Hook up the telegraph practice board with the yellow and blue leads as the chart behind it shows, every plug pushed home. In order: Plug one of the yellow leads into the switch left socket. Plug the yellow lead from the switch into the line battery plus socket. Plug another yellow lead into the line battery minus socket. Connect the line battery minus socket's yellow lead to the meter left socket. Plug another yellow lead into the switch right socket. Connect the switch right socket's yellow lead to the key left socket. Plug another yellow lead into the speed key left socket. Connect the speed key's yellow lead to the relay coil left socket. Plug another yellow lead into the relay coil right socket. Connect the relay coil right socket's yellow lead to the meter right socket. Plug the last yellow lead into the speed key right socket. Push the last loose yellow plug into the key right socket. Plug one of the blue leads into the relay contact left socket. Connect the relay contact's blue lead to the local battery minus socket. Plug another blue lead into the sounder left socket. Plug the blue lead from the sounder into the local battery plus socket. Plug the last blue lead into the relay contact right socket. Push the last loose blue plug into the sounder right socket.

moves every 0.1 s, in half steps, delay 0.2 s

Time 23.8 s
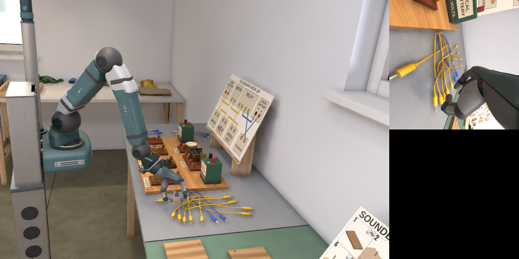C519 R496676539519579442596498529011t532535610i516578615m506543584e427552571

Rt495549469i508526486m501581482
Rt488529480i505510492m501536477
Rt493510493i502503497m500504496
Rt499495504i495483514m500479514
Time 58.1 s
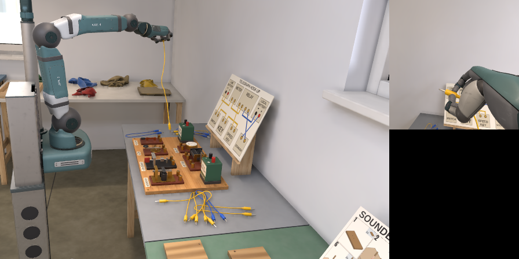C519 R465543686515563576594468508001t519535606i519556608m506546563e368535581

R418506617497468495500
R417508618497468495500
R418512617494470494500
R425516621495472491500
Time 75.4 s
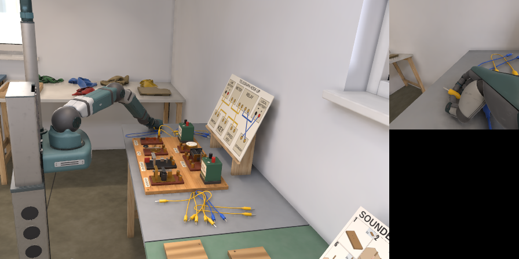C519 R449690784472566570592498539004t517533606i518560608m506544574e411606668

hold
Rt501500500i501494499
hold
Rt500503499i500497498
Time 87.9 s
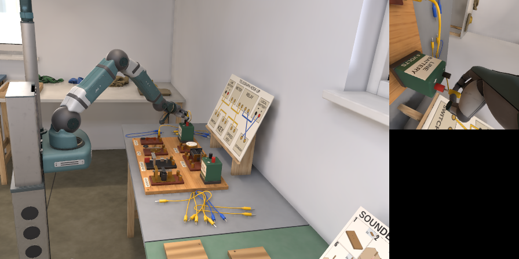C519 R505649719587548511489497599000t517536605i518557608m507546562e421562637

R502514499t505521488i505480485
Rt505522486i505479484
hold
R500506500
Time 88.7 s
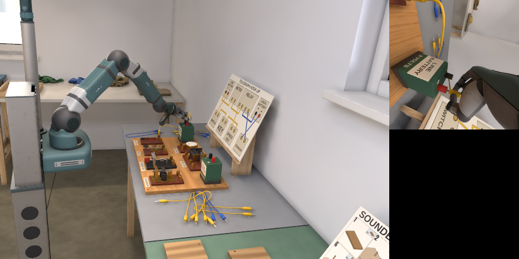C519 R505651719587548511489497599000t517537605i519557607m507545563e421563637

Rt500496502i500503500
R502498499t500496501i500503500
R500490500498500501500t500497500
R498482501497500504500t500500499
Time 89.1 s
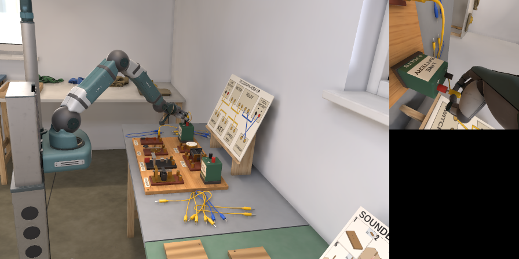C519 R505651719587548511489497599003t517535606i518560608m507545563e421563637

R496478502497500504500t501500500i499502500m500499504
R498478501496500505500t501499500m500498507
R498480501497500506500m500499507
R498480501498500505500i500501500m499500506
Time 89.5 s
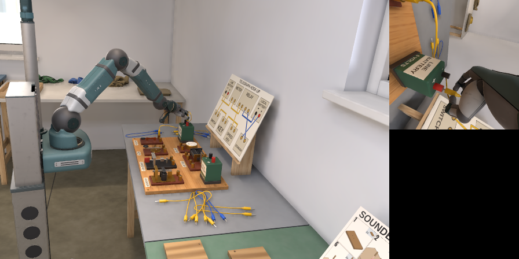C519 R505648719586550510489498599006t517533606i518562608m507544564e420561636

R498488501t500499501m499501504
R500496500498500501500m500500502
Rm500500502
hold
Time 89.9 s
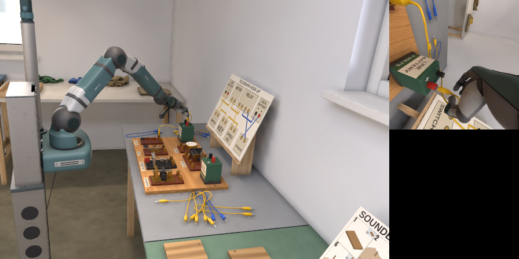C519 R505644719585553509490500599007t518531606i518564608m506543572e419559635

Rt500505500i500495500
hold
Ri501495500
Ri501495500
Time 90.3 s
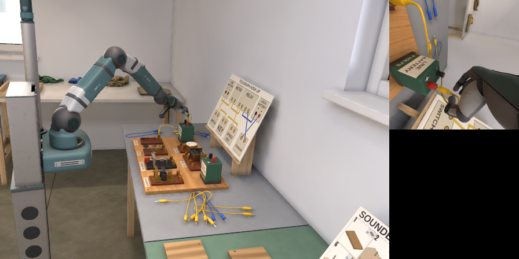C519 R505644719584553509490500599004t518533607i518561608m506543574e419559635

Ri501495500
Rt500501500i500495500
Rt500502500i500495500
Rt500503500i500495499
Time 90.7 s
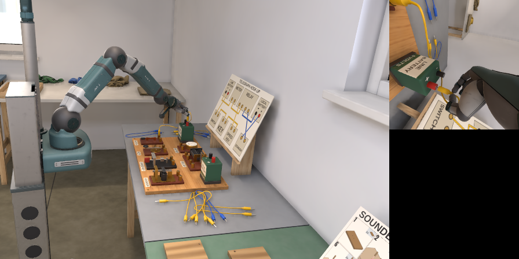C519 R505644719584553509490500599000t517536607i519555608m506543574e419559635

Rt500504499i500500499
Rt500505499
Rt501504497i501495497
Rm500500498
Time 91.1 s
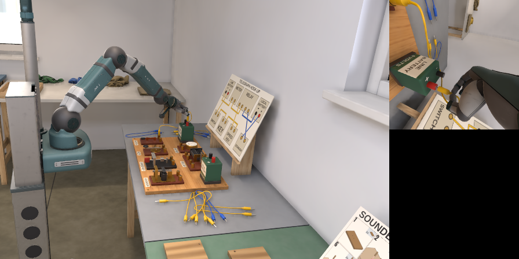C519 R505644719584553509490500599000t517538607i519554609m506543574e419559635

Rt501502498
Rm500500498
R500504500t501504498i501495497
R502506499t501505498i501494497m500500498
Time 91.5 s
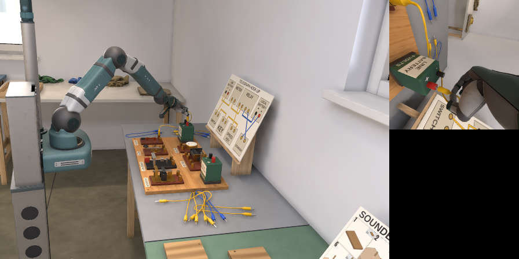C519 R505644719584553509490500599000t517537606i519553608m506543572e419559635

R502510499t501505497
R502514499t501506497i501493496
R500518500t501507497
R499520498t502507497i502492496m500500499
R501522497
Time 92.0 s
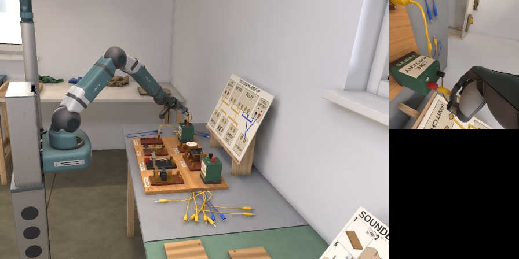C519 R505644719585553509490500599000t517537606i519552608m506543570e419559635

R501524497t503508496i501491494
hold
R500528496t502511495i497491494m500500499
hold
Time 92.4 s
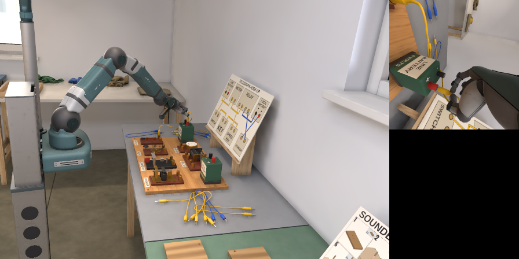C519 R505645719585552509490499599000t517536606i523552608m506543570e419560635

Rt503512495i497490495
hold
R501526497t504512494i499489493m500501499
R502524499
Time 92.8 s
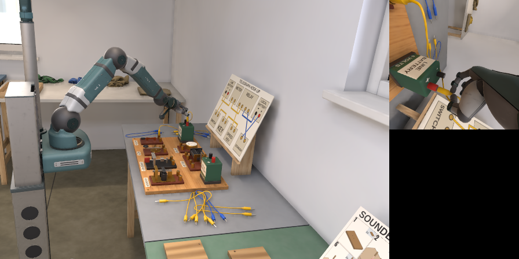C519 R505645720585552509490499599000t515537606i522552607m506543569e419560635

R504524500t505512493i502488492
hold
Rt505513493i502487492m500500499
Rt506514492i503486491
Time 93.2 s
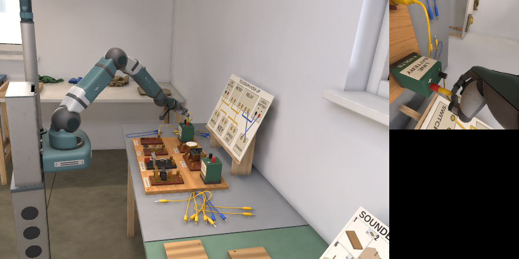C519 R505646720585553509490499599000t514538606i520552607m506544568e420560636

hold
R501518497
Rt506515491i503485490m500500499
R501514497
R500508496t506516490i503484489
R500504496
R500498496t507517489i504483488m500500499
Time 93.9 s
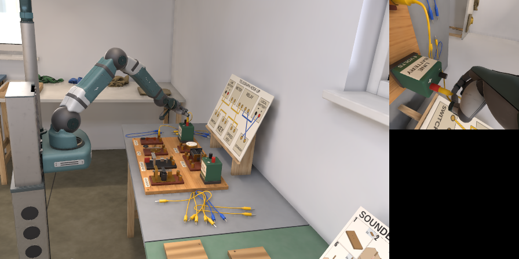C519 R505646720585553509490500599000t513538605i519552607m506544566e420560636

R500496496
Rt506519488i504482487
Ri504482486
Rt507519488i505481486m500500499
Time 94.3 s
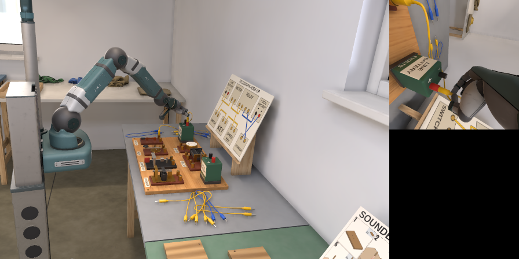C519 R505646719584553509490500599000t514539606i519551608m506544565e419560635

Rt507520487i505481485
Rt507520486i505480484
Rt507521485
R499498498i505479483
Rm500501499
Rt507522484i505479482
Ri505478482
Rt507520486i505481484
Rt505507494i502493493m500500502
Rt504494500i499509499m500500506
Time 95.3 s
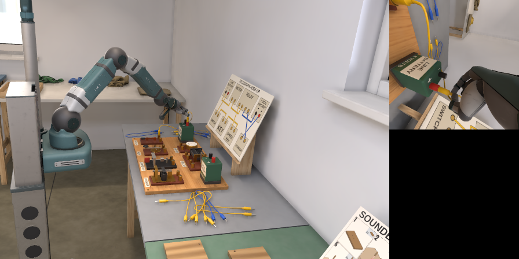C519 R505646719584553509490500599000t514541605i519551608m506545563e419560635

Rt504488501i498514500m500499506
R499498498t504487502i498515501
Ri499508501m500501503
Rt500497500i500502500m500499505
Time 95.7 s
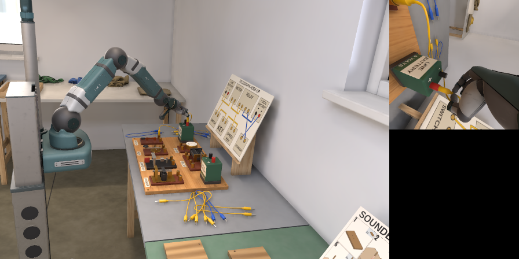C519 R505646719584553509490500599002t517535605i518559607m507545569e419560635

Rt499501500i500499500
R500500500
Rt500501500
R493492499
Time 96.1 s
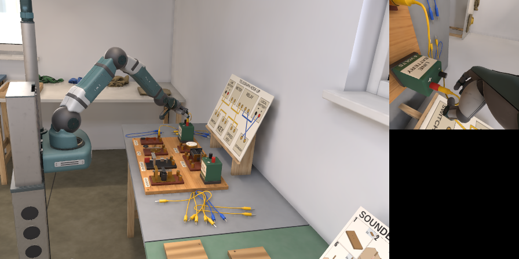C519 R505646719584553509490500599012t517528606i517566608m507543574e419560635

R477478496500498500500
R463462500501496502500
R458448511500496504500
R454468532501496515500
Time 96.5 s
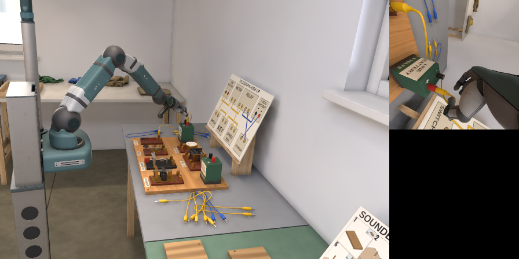C519 R502643719584553510488500599011t517528606i517566608m507543574e418558634

R449512557503500526500
R446548573502502533500
R445560578500502534500
R444564576499504532500
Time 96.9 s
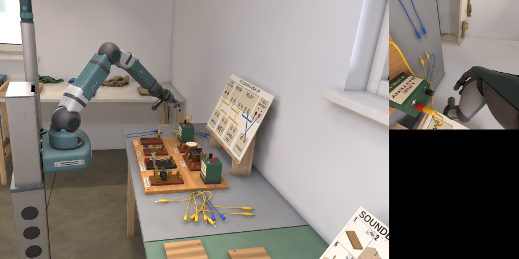C519 R491641728576564512487497599011t517528606i517566608m507543574e413555634

R444566576500504530500
R445570575497504529500
R447572574497506529500
R451570568498506526500
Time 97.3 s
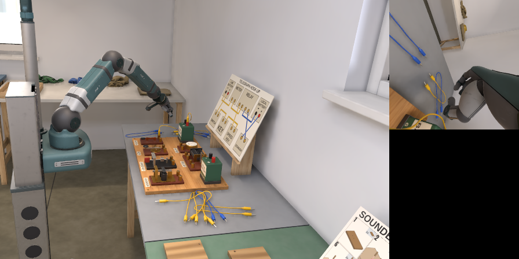C519 R479656744559580509491495600011t517528606i517566608m507543574e414565646

R456564558497506520500
R465552544497504515500
R477536529499502510500
R485524518
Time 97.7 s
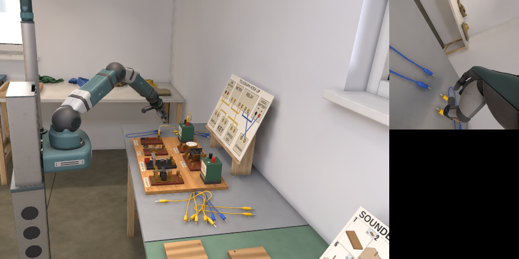C519 R469671757544590503497498600011t517528606i517566608m507543574e414579657

R491516509
R496508505
R496504502
hold
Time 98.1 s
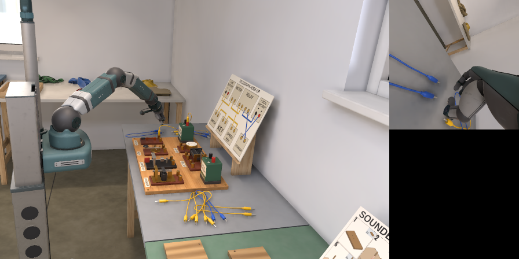C519 R466676761541591503498498600011t517528606i517566608m507543574e413586661

R500500500
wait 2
B501500500
B510500500
B524500500
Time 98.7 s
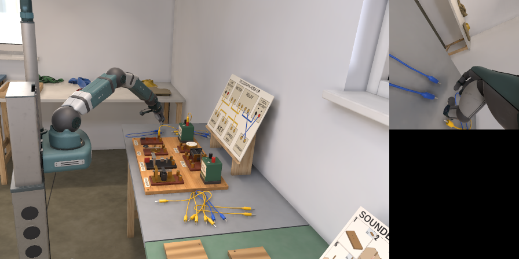C519 R465676761541591503497498600011t517528606i517566608m507543574e413586661

B539500500
B546500500
B544500500
B534500500
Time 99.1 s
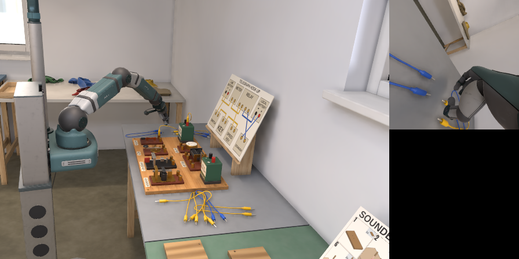C519 R474676765541591503497498600011t517528606i517566608m507543574e422586664

B519500500
hold
hold
hold
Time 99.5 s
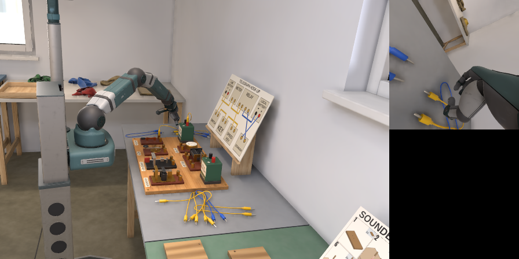C519 R489677771541591503497498600011t517528606i517566608m507543574e436586670

hold
hold
hold
hold
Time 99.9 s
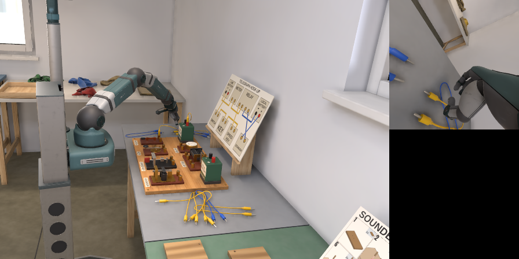C519 R488677771541591503497498600011t517528606i517566608m507543574e436586670

hold
hold
hold
hold
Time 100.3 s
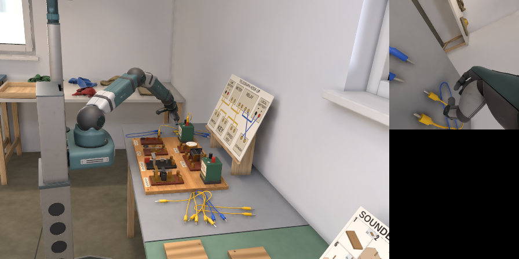C519 R488676771541591503497498600011t517528606i517566608m507543574e436586670

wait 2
R499518498t500498500i500501500
R496536497
R495550496
R495552496
R497540499
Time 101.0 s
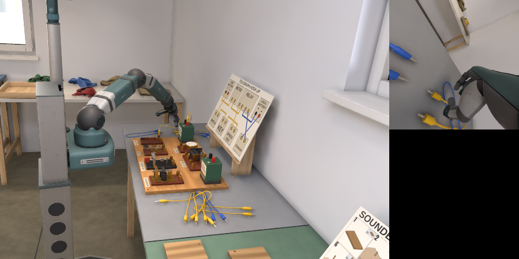C519 R488680770541591503497498600013t517527606i517567608m507543574e436588671

R498524501
R500512500
R499508498
hold
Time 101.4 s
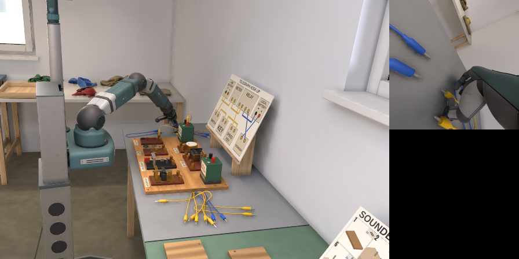C519 R487689770541591503497498600014t517527606i517567608m507543574e437593673

R500502500
hold
hold
hold
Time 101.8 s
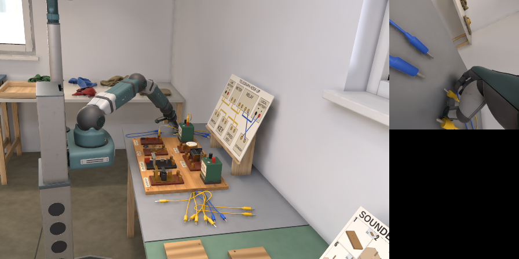C519 R487690770541591503497498600014t517527606i517567608m507543574e437594673

Rt500505500i500495500
hold
Ri500495500
Rt500502500i500497500
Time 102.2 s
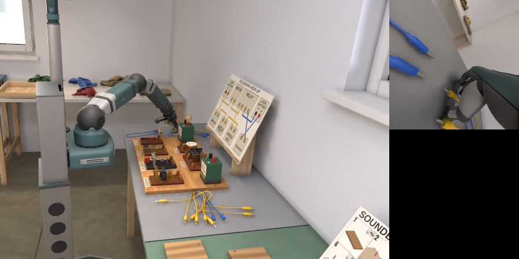C519 R487690770541591503497498600012t517528606i517566608m507543574e437594673

Rt500502500
Rt500502500
Rt501504498i501494497m500500499
Rt502512493i503486492m500500497
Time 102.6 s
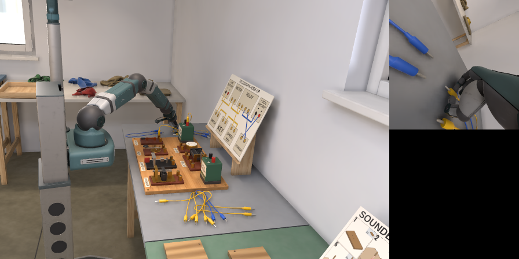C519 R487690770541591503497498600005t517532607i518561608m507543574e437594673

Ri503487493
Rt500506497i501492496m500500497
Rt500503499i499495498m500500497
Rt500501500i498496499m500500497
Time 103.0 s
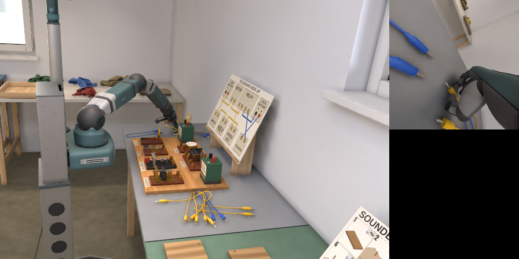C519 R487690770541591503497498600000t519536605i521557607m507543572e437594673

R500500500500504504500t500500501i499498499m500500497
R498500505501516518500t500499500i500498499m500500497
R499500510502528529500t500499500i500499499
R500500512504534532500m500501500
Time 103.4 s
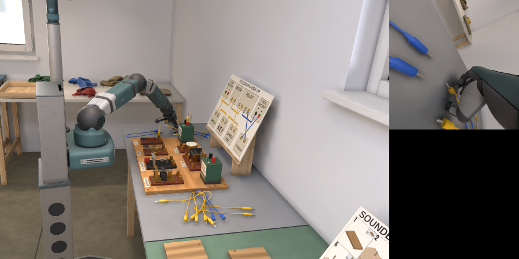C519 R487690770540592503499498600001t518535606i519558608m507543568e437594673

R500500512506536531500t500499500m500500502
R502500512509538529500
R502502512511538528500m500500503
R502500512513536527500
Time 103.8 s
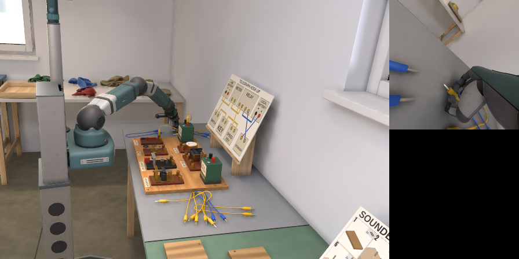C519 R486690772518598498523498597003t518533606i518558607m507544567e438599674

R503500510513536525500t500501500i500499500m500500502
R506500511516538525500
R506500511518538524500
R505500509520536523500
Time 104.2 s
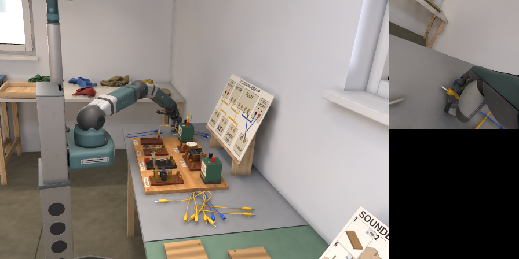C519 R485691775498600505550497586003t518532606i519557607m507544570e439602674

R505502509521536523500
R507502508523534522500m500500501
R507502508525534521500
R506502506529532520500
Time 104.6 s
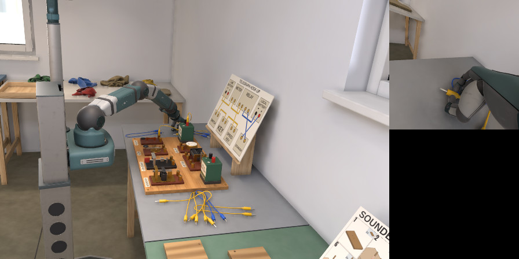C519 R486691778483596522573497568003t518533606i518557607m507543570e439603674

R507500505531532519500
R507500505533528519500m500500501
R507502505536526517500
R506502503538524516500
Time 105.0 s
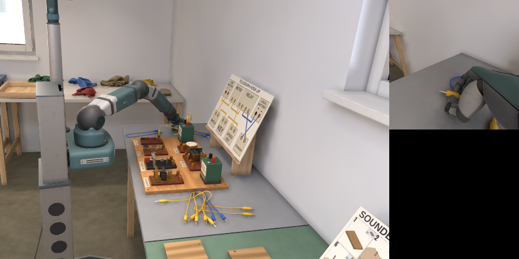C519 R487691781477586546588498547002t518533606i518557607m507543571e440602674

R505502502534520513500
R504502500520510507500
hold
hold
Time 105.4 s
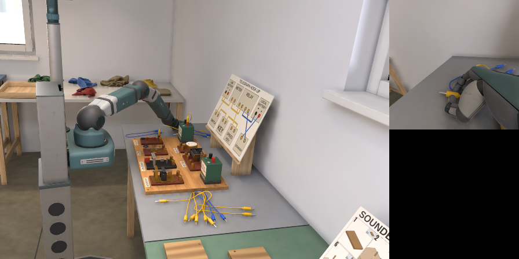C519 R488690782479567571595498530002t518533606i518557608m507543572e440603674

hold
Rt500504498i501496498
Rt501510495i502491495m500500499
Rt501517491i503485491m500500497
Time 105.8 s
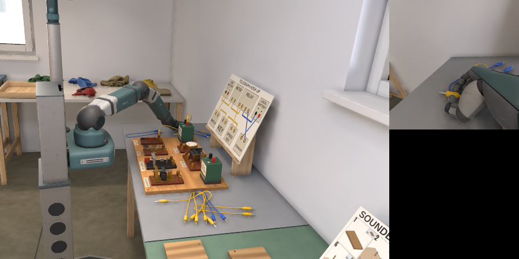C519 R489690782479565573596498529002t518533606i518557608m507543572e440603674

Rt502520488i504482488
Rt502519489i504483489m500500497
Rt502519488i504482488m500500497
Rt502520488m500500497
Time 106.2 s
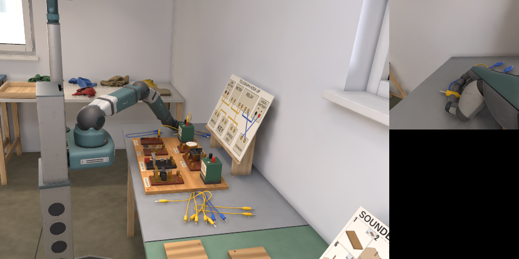C519 R489690782479565573596498529000t518534606i519556607m507543569e440603674

Ri504481487m500500497
Rt502521487
R500498500t502521486i504480486m500501498
R501496502
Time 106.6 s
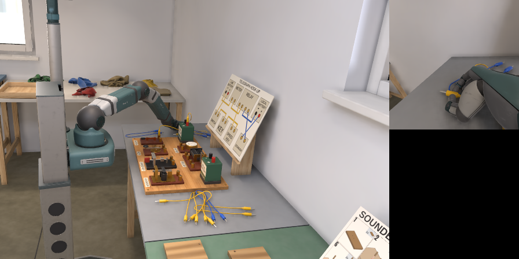C519 R489690782479565573596498529000t518535606i519556608m507543565e440603674

R501488502t502522485i504479485m500501499
R500480500i504479484m500501499
R500470500t503523484
R500464500i505478483
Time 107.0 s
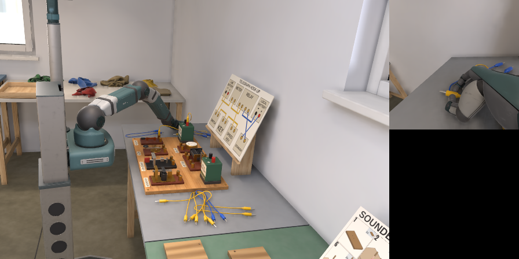C519 R489689783479565573596498529001t518535607i519556608m507544564e440602673

R500462500t503524483
R500466500
R499478498
R500490500
